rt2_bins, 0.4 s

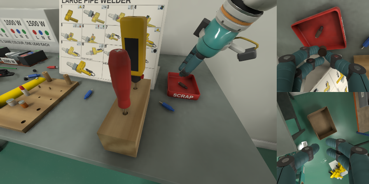R 336 -366 275, 9 -17 -98, -20 -97 15, 12, tips 0 -16 145, 12 14 146, -12 14 147. L 510 -49 86, 37 26 -89, -89 39 -25, 4, tips 0 11 146, 12 -15 147, -12 -4 145. Base. Head 14 40. Camera 191 20 245, 75 18 -64, 23 -97 0

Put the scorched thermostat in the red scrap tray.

0 128 128 128 128 128 128 230 128 128 128 128 128 128 128 128 128 139 131 122 128 128 128 255 128 128 128 128 128 128 128 128 128 128 128 128 128 128
